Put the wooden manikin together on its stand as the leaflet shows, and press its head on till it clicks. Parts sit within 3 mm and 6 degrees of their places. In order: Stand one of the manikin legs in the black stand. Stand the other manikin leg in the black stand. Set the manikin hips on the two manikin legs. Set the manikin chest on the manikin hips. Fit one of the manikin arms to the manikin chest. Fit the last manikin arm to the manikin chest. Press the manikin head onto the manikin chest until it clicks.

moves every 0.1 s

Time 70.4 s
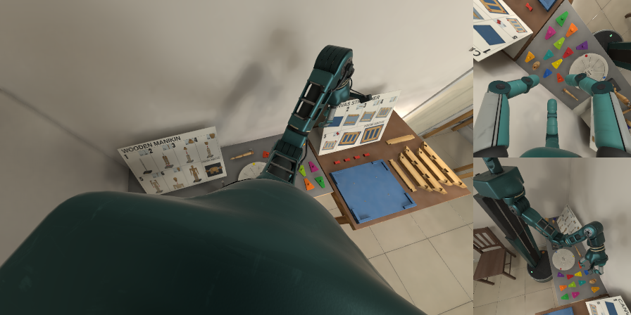C564 R580617350509600497413506451050t500467652i529517653m471517652e539611305 E523564

R504509504501499499500
R510520510501498498500
R514532514502497497500
R514537516503496497500
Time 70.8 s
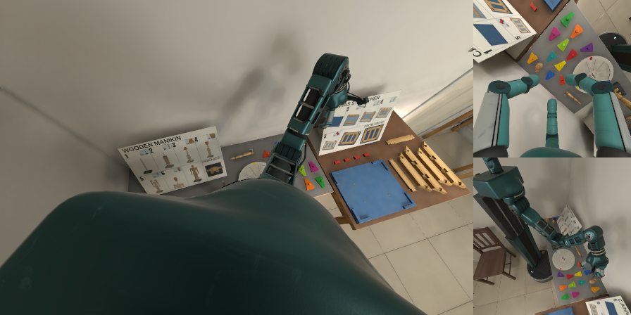C564 R583624353511599498414509449050t500467652i529517653m471517652e539613303 E523564

R512542515504495497500
R510544515505495497500
R508545513505495498500
R506546513506495498500
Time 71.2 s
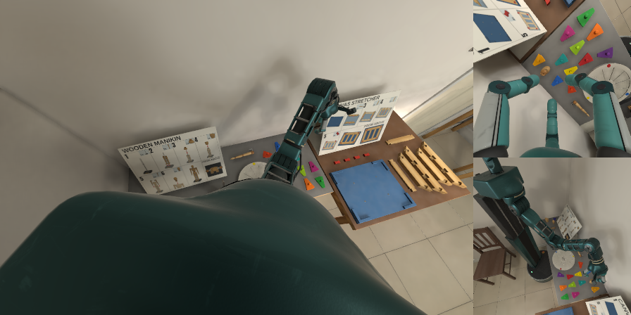C564 R588642360514599505418514444050t500467652i529517653m471517652e537620298 E523564

R503547512506495498500
R499547511506495498500
R494544511507494497500
R489541512507493495500
